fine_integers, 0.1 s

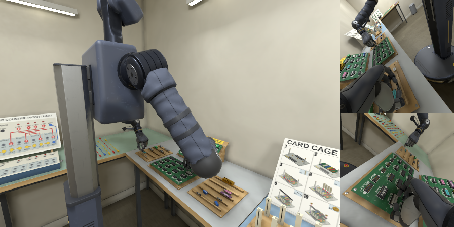R 403 -89 25, 0 0 -100, -1 100 0, 10, tips 18 29 106, 18 64 108, 6 43 74, -10 40 66, -21 39 60. L 317 337 28, 0 0 -100, -2 100 0, 11, tips 18 -28 107, 18 -63 108, 6 -45 63, -10 -43 56, -22 -42 50. Base. Camera -169 -650 506, 60 78 -18, 79 -61 0
40345,-8936,2549,229,-31408,34,963,1767,2927,10630,1756,6439,10820,636,4341,7444,-968,4047,6568,-2124,3908,5956,31659,33747,2759,-293,31405,13,1130,1783,-2793,10735,1755,-6348,10844,650,-4497,6309,-999,-4328,5564,-2199,-4205,5048,0,0,0

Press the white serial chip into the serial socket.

40151,-9393,2740,231,-31412,34,1700,1667,2428,10630,1660,6956,10723,643,4398,7473,-971,4067,6569,-2103,3907,5888,31686,33256,2946,-293,31402,8,0,1835,-3504,10404,1863,-5561,10507,651,-4426,6269,-1011,-4353,5558,-2130,-4125,5085,0,0,-1
